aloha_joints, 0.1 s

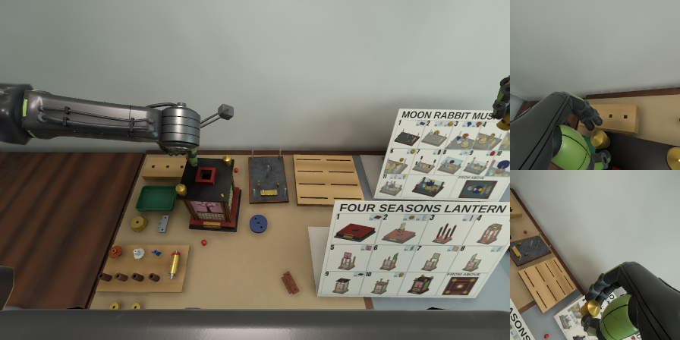R joints 95 95 -59 115 106 -85 1, 353 -396 455, 0 0 -100, 92 40 0, 18, tips 15 28 124, 24 61 126, 6 61 126, -10 43 56, -22 42 51. L joints 96 38 -111 119 52 -91 122, 464 176 215, 1 0 -100, -81 -59 -1, 37, tips 15 -21 124, 24 -72 126, 7 -73 125, -10 -40 66, -21 -39 60. Torso joints 472. Base. Head 0 55. Camera 95 -2 680, 57 0 -82, 0 -100 0
[1.678, 0.665, -1.944, 2.072, 0.915, -1.580, 2.127, 0.38, 0.015, -0.021, 0.124, 0.024, -0.072, 0.126, 0.007, -0.073, 0.125, -0.010, -0.040, 0.066, -0.021, -0.039, 0.060, 1.662, 1.650, -1.034, 2.007, 1.843, -1.487, 0.021, 0.19, 0.015, 0.028, 0.124, 0.024, 0.061, 0.126, 0.006, 0.061, 0.126, -0.010, 0.043, 0.056, -0.022, 0.042, 0.051, 0.472, 0.000, 0.000, 0.000, 0.001, 0.960]

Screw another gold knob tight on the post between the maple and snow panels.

[1.627, 0.525, -1.882, 1.892, 1.131, -1.805, 2.486, 0.31, 0.015, -0.026, 0.123, 0.024, -0.069, 0.125, 0.007, -0.071, 0.124, -0.010, -0.040, 0.066, -0.021, -0.039, 0.059, 1.657, 1.657, -1.041, 2.015, 1.843, -1.475, 0.019, 0.03, 0.016, 0.038, 0.122, 0.023, 0.057, 0.124, 0.006, 0.055, 0.123, -0.010, 0.043, 0.056, -0.021, 0.041, 0.052, 0.476, 0.000, 0.000, 0.000, -0.002, 0.958]
